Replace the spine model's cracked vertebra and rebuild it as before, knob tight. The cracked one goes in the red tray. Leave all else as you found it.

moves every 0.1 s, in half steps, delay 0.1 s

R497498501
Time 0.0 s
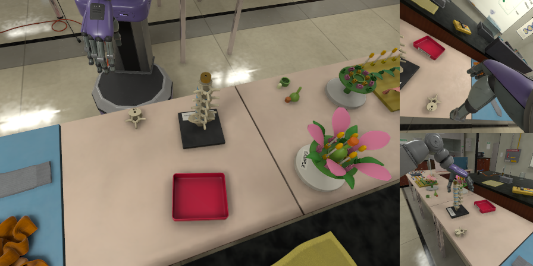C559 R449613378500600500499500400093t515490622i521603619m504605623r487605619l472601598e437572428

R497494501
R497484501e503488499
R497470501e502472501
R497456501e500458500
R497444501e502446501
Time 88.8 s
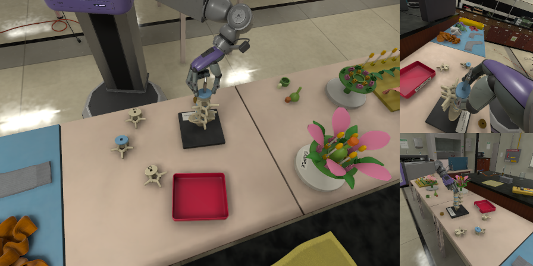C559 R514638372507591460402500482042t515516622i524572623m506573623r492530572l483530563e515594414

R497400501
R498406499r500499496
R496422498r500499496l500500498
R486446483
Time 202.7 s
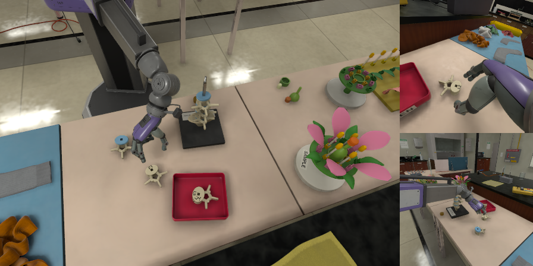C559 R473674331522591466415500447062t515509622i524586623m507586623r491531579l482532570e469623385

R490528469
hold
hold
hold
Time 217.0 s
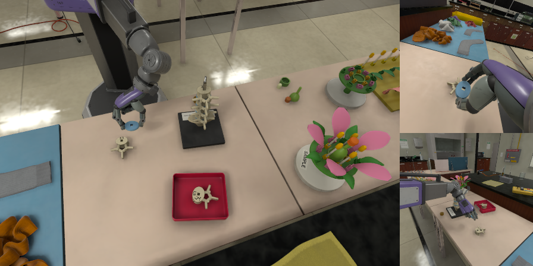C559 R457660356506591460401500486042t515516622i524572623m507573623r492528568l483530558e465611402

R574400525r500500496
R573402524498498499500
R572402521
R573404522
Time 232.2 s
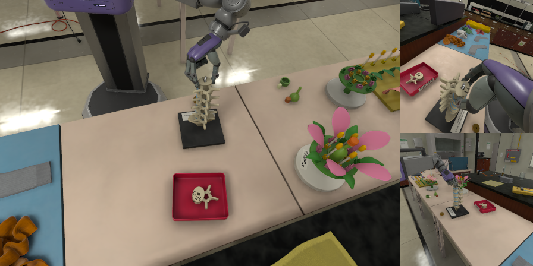C559 R512629373511592463404501472037t515515622i524568623m507566623r492529565l483531557e510585416

Ri500501500m500502500
Rt500496500i500505500m500505500r500500501l500500501
Rt500494500i500511500m500512500r499501507l500500506
Ri500512500m500514500r499501506l500501510
Rt500498500i500509500m500511500l500500506
Rt499501500r500501507l500500506
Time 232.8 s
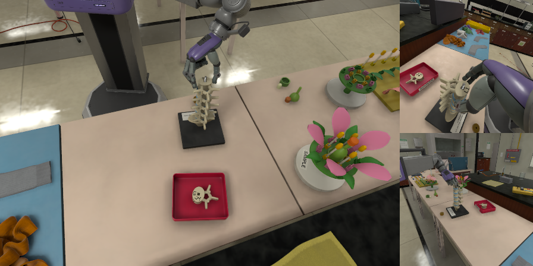C559 R512629373511592463404501472053t516510622i524578623m507577623r492529569l482531561e510585416

Rt500503500r500501506l500500505
R497494507t500503500
R494486517r500501503l500502505
R490484533501492503500l500501502
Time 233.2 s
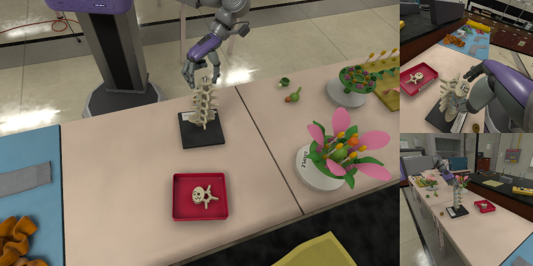C559 R512629373511592463404501472055t515512622i524582623m507582623r492530576l482531567e510584416

R484490545502480505500l500501502
R482506549503470508500
R481522542505464509500
R485536533505460509500
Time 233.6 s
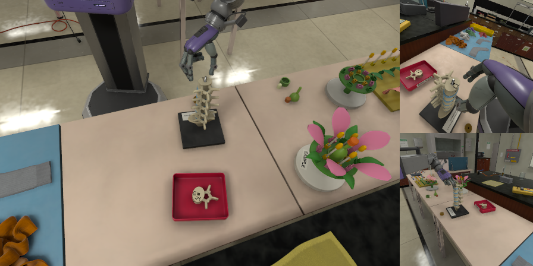C559 R510628381513593465408498462055t515513622i524582623m507582623r492531578l482532570e506583424

R488542527505458509500
R493546525505458509500
R495548522506458511500
R499546522504458511500
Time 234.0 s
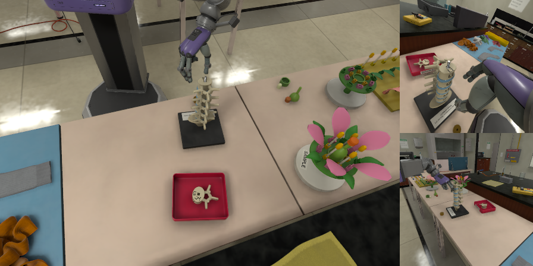C559 R508637387515595473423494436055t515513622i524582623m507582623r492531578l482532570e496592434

R500548520504458511500
R502546521505458509500
R502548521507460510500
R504546521507458510500
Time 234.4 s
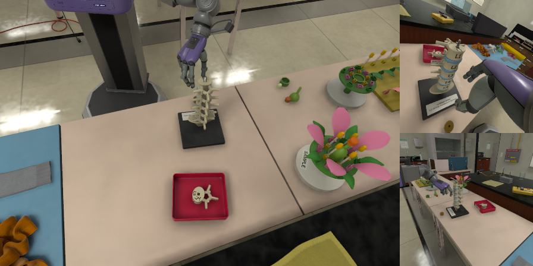C559 R508645390515597479441492419055t515513622i524582623m507582623r492531578l482532570e492598437

R505548524505458509500
R505546524505458509500
R505546524505460509500
R504546521504458511500
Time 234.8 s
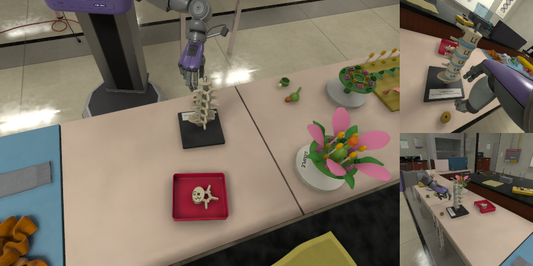C559 R509655395513598486466492406055t515513622i524582623m507582623r492531578l482532570e486604441

R504548521504458511500
R502548521505458509500
R502548521507458510500
R501548518507458510500
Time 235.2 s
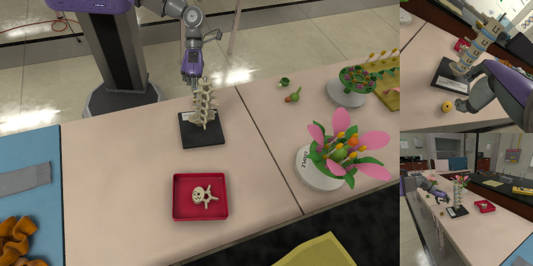C559 R510664399509599492493493401055t515513622i524582623m507582623r492531578l482532570e482611443

R501550518507458510500
R501550513505460509500
R499552513505462509500
R498550510503468508500
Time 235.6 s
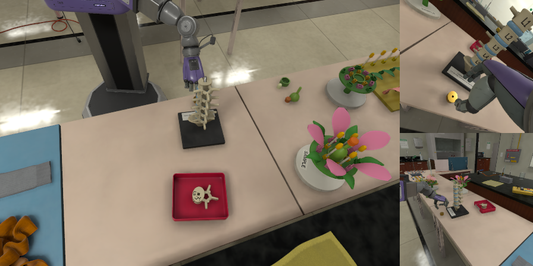C559 R511674403504600498520497402055t515513622i524582623m507582623r492531578l482532570e478618442

R498546505503480503500
R499532502
R497516501
R497504501500500500500
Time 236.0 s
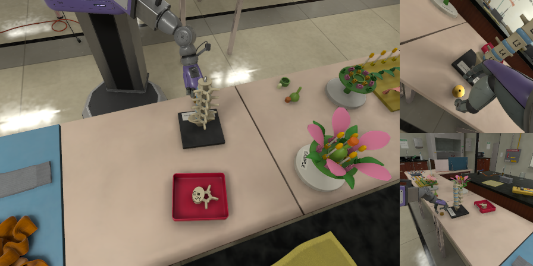C559 R510683404500600500535500406055t515513622i524582623m507582623r492531578l482532570e476624441

hold
hold
R500506500
R500516500
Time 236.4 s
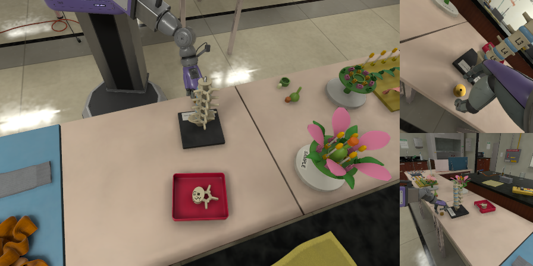C559 R510683404500600500535500406055t515513622i524582623m507582623r492531578l482532570e476625441

R500524500
R499524502
R500516500
hold
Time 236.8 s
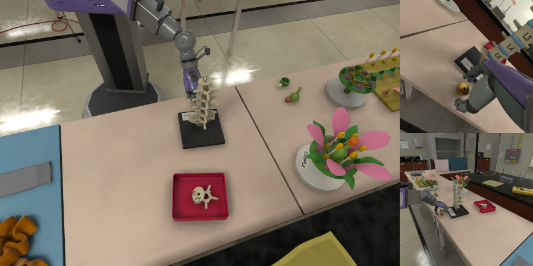C559 R511688404500600500535500406055t515513622i524582623m507582623r492531578l482532570e477628441

R498498499
hold
hold
Rt500504500i500496500m500497500
Rt500507500i500492500m500493500
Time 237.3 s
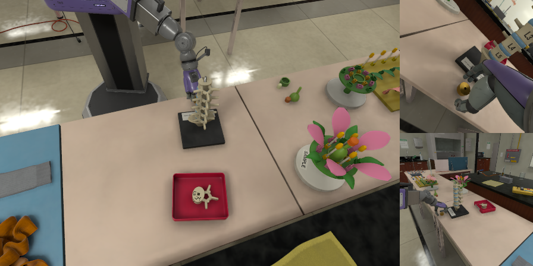C559 R511688404500600500535500406054t515513622i524582623m507582623r492531578l482532570e477629441

Rt500510500i500489500m500490500
Rt500509500i500489500m500489500
Ri500489500m500489500
Rt500504500i500495500m500490500
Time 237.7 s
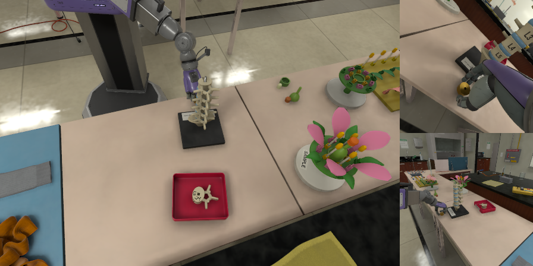C559 R511688404500600500535500406033t515523622i524570623m507571623r492531578l482532570e477629441

Rt500505500i500495500m500495500
Rt500501500i500498500m500500499
Rt500506498i499496499m500498499r500500498l501500499
Rt501511497i499495499m499495498r500499496l501499497
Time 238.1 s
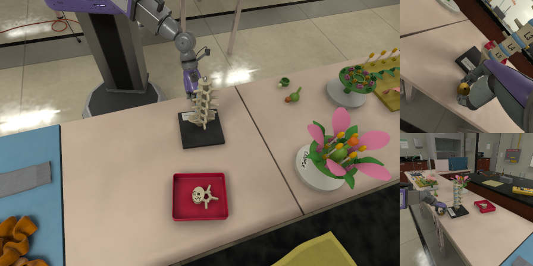C559 R511688404500600500535500406028t515523623i524565623m507567623r492531578l482532570e477629441

R497492501l502499496
R498478499t501508498m500496499r500499496l502499496
R498458499500494500500t501507498r500499496l502499496
R499438497500484500500r500499496l501499496
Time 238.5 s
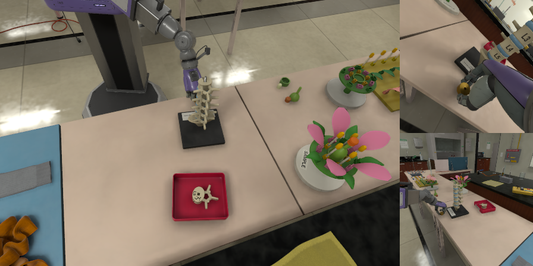C559 R511686404500600500535500406026t515525622i524565623m506566623r492530574l483531565e477628441

R499426497500472500500r500499496l501499496
R501420494500464500500t501509497i499495499m499496498r500499496
R501422492500460500500t501511497i499494499m499495498r500499496l500500498
R500422489500458500500r500499496l500500498
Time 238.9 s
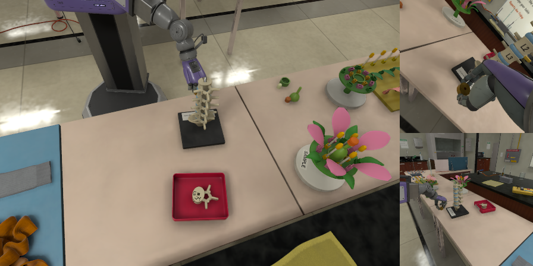C559 R511673403500600500552500415026t515525622i524565623m506566623r492529570l484530561e473617439

R500422489501458498500t501512497i499492498m500494498r500499496
R500422489501456498500r500500496l500501499
R500424489500456500500l500501499
R499424487498456499500
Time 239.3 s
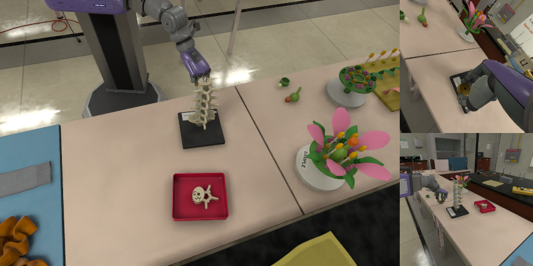C559 R512658401500600500573500432025t515525622i524564623m506565623r492528567l483530558e469605433

R500424485500458500500i499493499r500500497l500501499
R500422485500458500500
R501424483500458500500
R500424480500456500500
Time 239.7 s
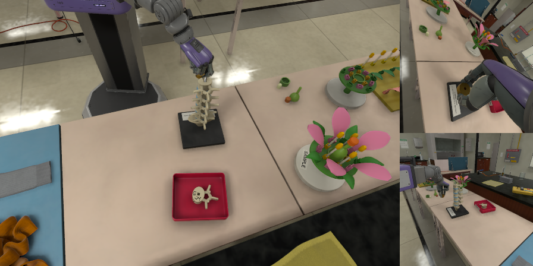C559 R512644399500600500589500455025t515525622i524564623m506565622r492528564l483531556e466594425

R501428474500456500500
R501428470500456500500
R501430463501458498500
R501434459501458498500
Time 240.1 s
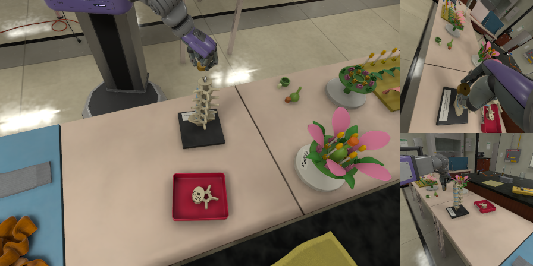C559 R512630394500600500598500482025t515524622i524564623m506565622r492528564l483531556e466583415

R502442452500458500500
R502446446500458500500
R503454440500458500500
R504462434500460500500
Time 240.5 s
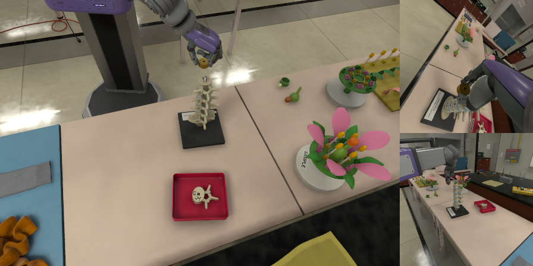C559 R513620385500600500600500509025t515524622i524564623m506565622r492528564l483531556e469573400

R505476436500468500500
R503490449502482501500
R501498468
hold
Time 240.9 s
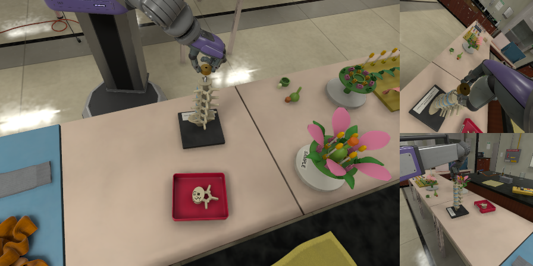C559 R514616373500600500596500527025t515524622i524564623m506565622r492528564l483531556e472569383

hold
hold
hold
hold
R497500501503500499500
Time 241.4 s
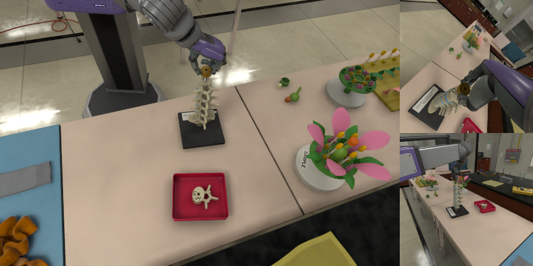C559 R514616372500600500596500527025t515524622i524564623m506565622r492528564l483531556e473569381

R497504501505500498500
R497508501
R499508502
R499508502
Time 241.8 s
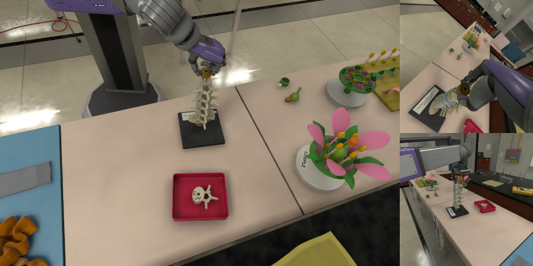C559 R514618372501600503596498527025t515524622i524564623m506565622r492528564l483531556e473570380

R499506502
hold
hold
hold
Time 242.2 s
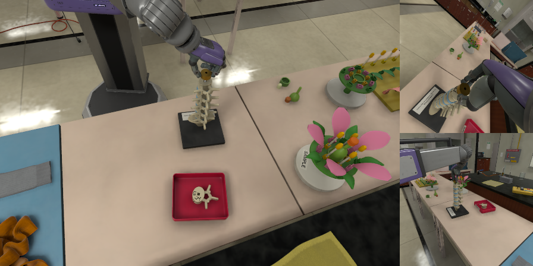C559 R515619372501600503596498527025t515524622i524564623m506565622r492528564l483531556e473572380

hold
R497502501
R497506501
R497510501
R497510501500508500500
R497506501499546502500
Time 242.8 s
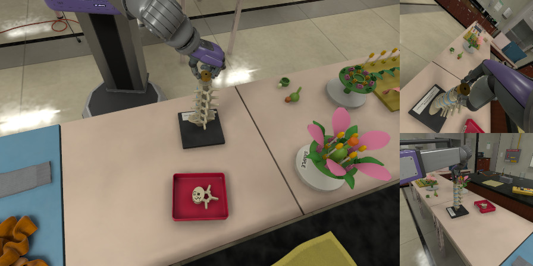C559 R515621372501600503596498527025t515524622i524564623m506565622r492528564l483531556e473573380

R497502503499590502500
R497498503499620502500t500512497
R497498503499626502500
R497498501498626504500
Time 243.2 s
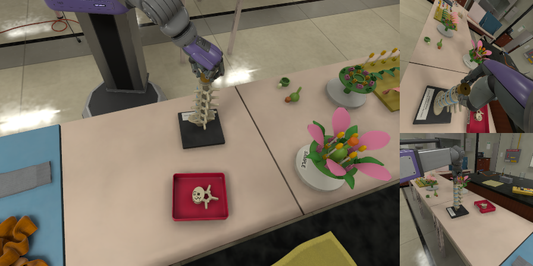C559 R515622372501600503596500471025t513525622i524564623m506566623r492528564l483531556e470574392

R497498501498628504500
R495498502497630503500t504511497m500493498
R495498502497630503500
R495500502498628504500
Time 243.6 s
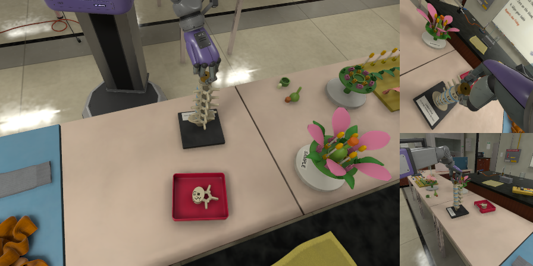C559 R514622372501600502543501410025t513525621i524564623m506566623r492528564l483531556e477573409

R497500503498630504500
R497498503498632504500t503511498i498492498
R497498503498632504500
R497500503501628503500
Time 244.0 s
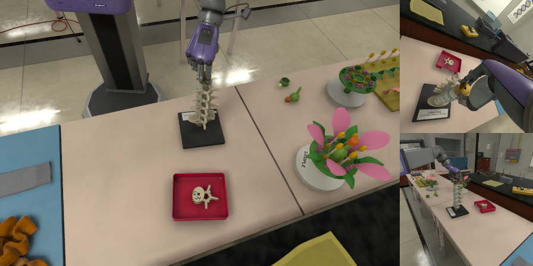C559 R514622372501600500462501407025t515525622i524565623m507566623r492528564l483531556e497573414

R498500504501620503500
R498498504501582503500
R498498504501540503500
hold
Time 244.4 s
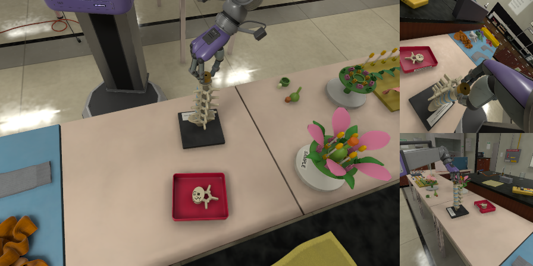C559 R514622372501600499414500449025t516525622i524565623m507566623r492528564l483531556e514573404

hold
R498498504502496501500t500508498i499493499m500495499
R498498504502490501500t500503500i500498500m500498500
R500498504502482501500t500499500i500501500m500501500r500500499
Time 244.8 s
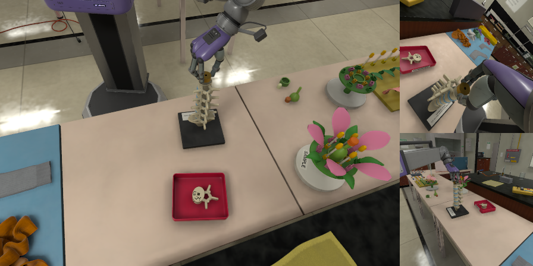C559 R514622372500600499413500450026t516525622i524565623m507566623r492528564l483531556e515573404

R501498503500474500500r500499500
R501500503500452500500t500499500i500501500r499500500
R499500502500428500500t500498500m500501500r500501500
R499500502500402500500t500496500i500503500m500503500r500501500
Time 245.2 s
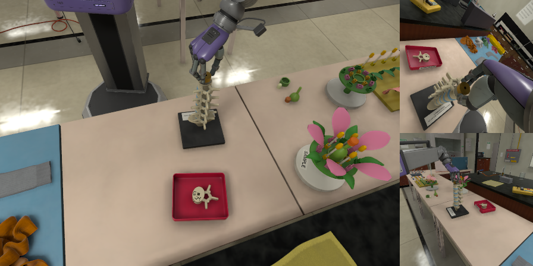C559 R514622372500600500427500432029t516524622i524568624m506568623r492528564l483531556e512573407

R497500501500386500500t499494499i500511499m500508499r500500503l500499504
R497498501500374500500t499494500i499514499m500511499r500499505l500500504
R497498503500372500500t499497500i499507499r499502509l500500509
R497496501499372497500i500500499m500503500r499502507l500500505
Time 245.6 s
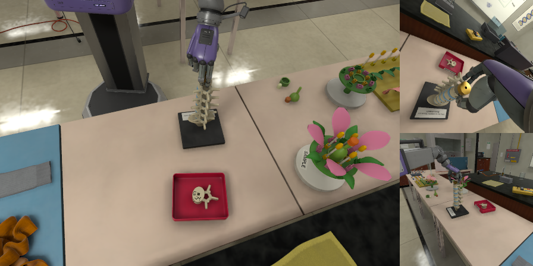C559 R514622372499600501492501400045t515518622i524579623m506577622r492528568l483531560e495574414

R497498501499372497500i500497500m500499500l500501508
R496496498499370497500r500501503l500501506
R496496498499370497500r500501503
R496496498501372498500r500501502
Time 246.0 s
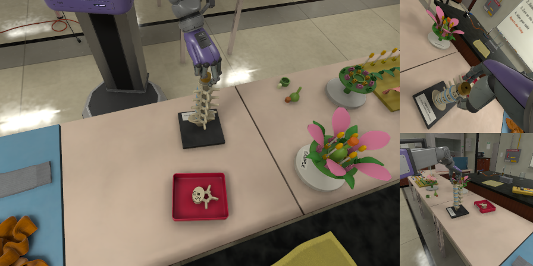C559 R514622372498600500568501427045t515518622i523577623m506577622r492531576l482531568e477574409

R498496499501372498500l500501502
R498498499501370498500
R498496499503376497500
R498496499503416497500
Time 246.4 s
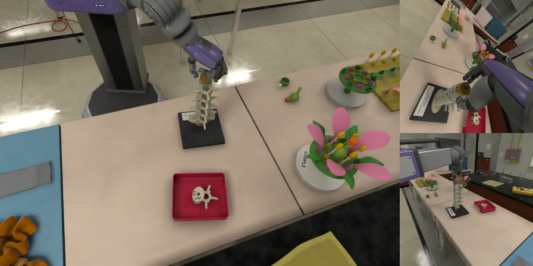C559 R514622372499600498600501500045t515518622i523577623m506577622r491532578l482532570e471574391

R498496499503460499500
hold
hold
hold
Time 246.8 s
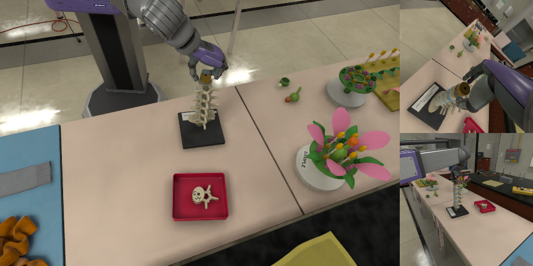C559 R514622372500600499596500527045t515518622i523577623m506577622r491532578l482532570e473574381

Rt500503500i500497500m500497500
Rt500507500i500493500m500494500
Rt500510500i500490500m500491500
Rt500511500i500489500m500490501
Rt500501499i500497500m500500501
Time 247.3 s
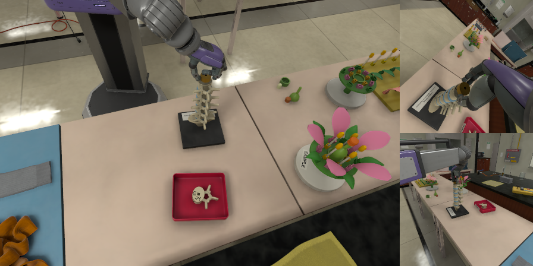C559 R514622372500600500596500527030t515525622i523569623m506570622r491532578l482532570e473574381

Rt500504498m500500499r500499498l500500499
Rt501509497i499498499m500499498r500499496l501499497
Rt501511497i499496499m500496498l502499496
R498498504500524500500t501512497i500494499m500495499r500499496l502500496
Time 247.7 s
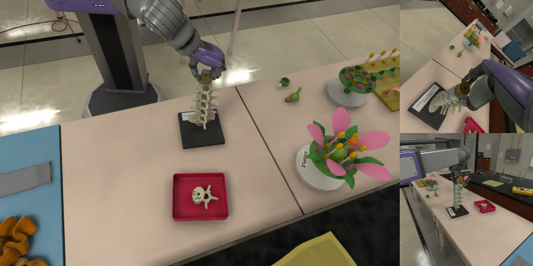C559 R514622372500600500596500527027t515526622i523568623m506568622r492531576l482531568e473574381

R498498504500568500500r500499496l502500496
R498498504500608500500r500499496l501499496
R498498504498624499500t503512497r500499496l501499496
R498496504498628499500i499495499r500499496l500499496
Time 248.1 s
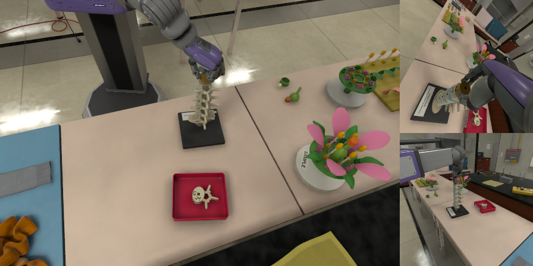C559 R514622372499600501598501481025t513527621i524567623m507567622r492530572l484531563e470574390

R498496504498628499500r500499496
R499498502498628499500t504511497r500499496l500500498
R499498502496628498500r500499496l500501498
R499496502497630501500
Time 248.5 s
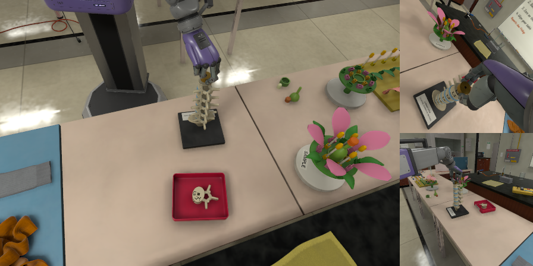C559 R514622372500600501553501415025t513528621i524567623m507567622r492528568l483530559e476574408

R499496502497630501500r500500496
R499496502497630501500
R497496501497630501500
R498496499499630502500t504510497m499495498r500501498l501500500
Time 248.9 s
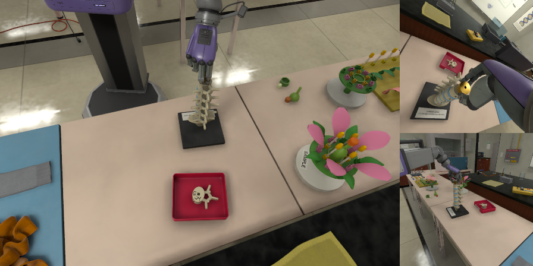C559 R514622372501600500473500404025t514528621i524568623m507568622r492528565l483531557e494574415

R498496499499630502500
R498496499499604502500
R497496501501560503500
R497496501
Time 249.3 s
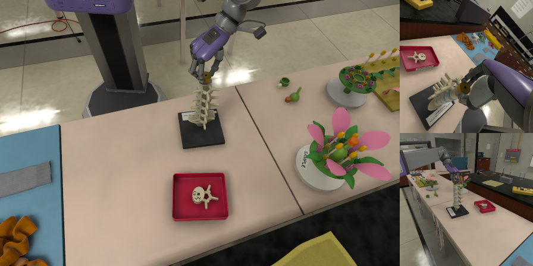C559 R514622372500600499415500448025t515528621i524568623m506567622r492529564l483531556e513574406

hold
R497496501500500500500
Rt502508498i499495499m500498499
R497496501500496500500t501503500i500498500m500499500r500500499
R498496499500490500500t500499500i500501500m500501500r500499500
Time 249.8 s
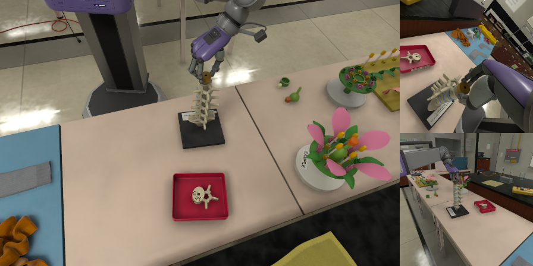C559 R514622372500600500413500451025t515527622i524568623m506567622r492529564l483531556e515574403

R497496501500482500500r499500500
R499498502500474500500t500499500i500501500m500501500r500501500
R499498502500452500500i500501500m500501500r500501500
R499498502500428500500t500497500i500503500m500503500
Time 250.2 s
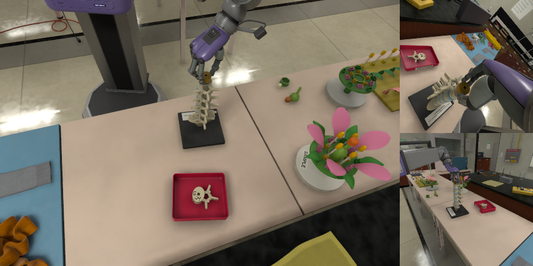C559 R514622372500600500420500440028t515525622i524569623m506568622r492529565l483531557e514573405

R497498501498404499500t500494500i500508500m500508501r500500503l500499503
R497498501498386499500t500494500i500507500m501509501r499501505l499500505
R497498501500374500500m501506501r499501506l499501510
R497498501501370498500r499501506l499501507
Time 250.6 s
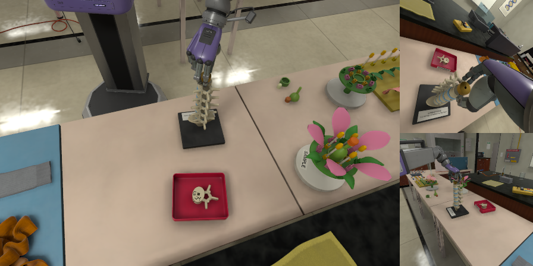C559 R514622372499600500471500404041t515520622i524576623m506576623r492529569l483530560e501574413

R497498501499370497500t500499500r499502505l500501504
R497498501499372497500t500499500r500501503l500501502
R497496501499372497500r500501503l500501502
R498496499501374498500l500501502
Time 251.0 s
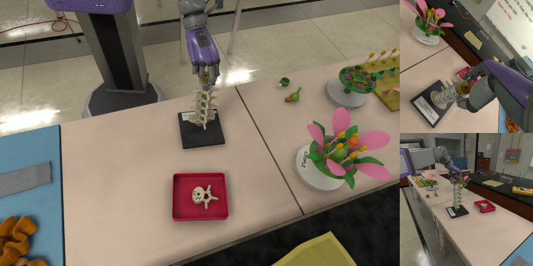C559 R514622372498600500552501415043t515519622i524577623m507577623r491531575l482532566e480574412

R496496498501374498500r500500502l500501504
R498496499502372496500l500500504
R498496499502370496500r500500501l500500502
R498496499503378497500l500500501
